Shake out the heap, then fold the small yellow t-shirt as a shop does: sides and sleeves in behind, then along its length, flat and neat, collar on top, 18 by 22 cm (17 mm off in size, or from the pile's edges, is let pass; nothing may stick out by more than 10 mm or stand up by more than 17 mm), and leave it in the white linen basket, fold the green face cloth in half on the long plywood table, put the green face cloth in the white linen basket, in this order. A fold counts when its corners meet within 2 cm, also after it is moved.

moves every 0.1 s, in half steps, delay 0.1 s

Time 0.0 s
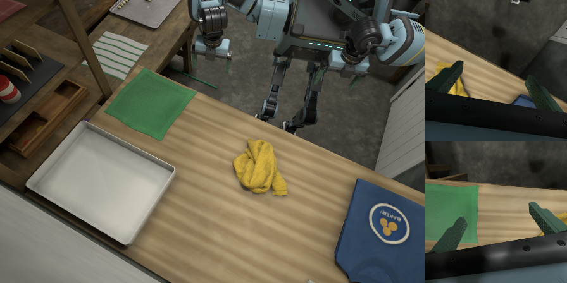C562 R505698434500600500598500482110e492658509 L611685408500600500598500482110e686649411

hold
B504500497
B514500488
B528500476
B542500465
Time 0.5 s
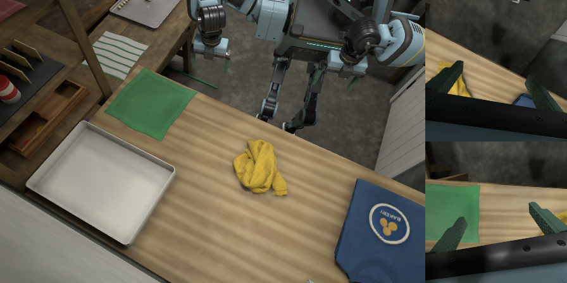C562 R503698434499600499598500479110e491658509 L608685406500600499598500480110e684649408

B552500457
B559499452
B561498449
B560498450
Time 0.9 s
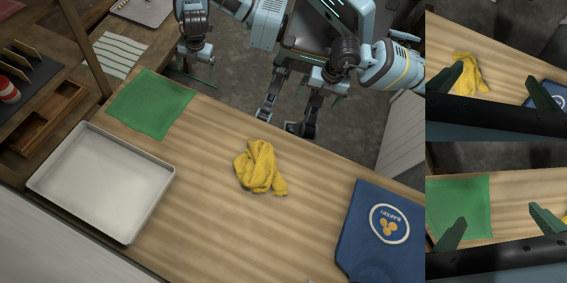C562 R489698429499600500594500467110e487658505 L589685387500600500594500467110e666649382

B555499454
B547500460
B536500469
B523500480
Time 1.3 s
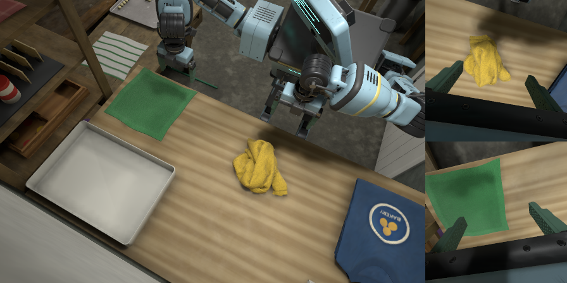C562 R473698426500600500589500455110e482658502 L568686371500600500589500455110e642649356

B510500492
hold
hold
hold
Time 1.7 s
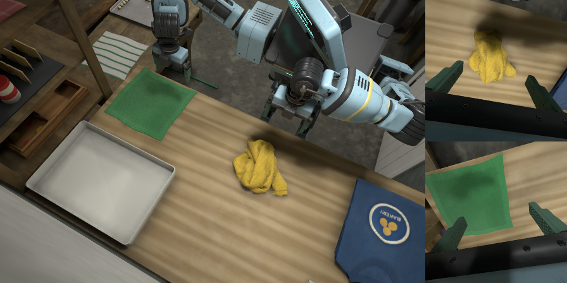C562 R471698426500600500588500452110e481658502 L564685369500600500588500453110e635649349

hold
hold
hold
hold
L507538518498508502485
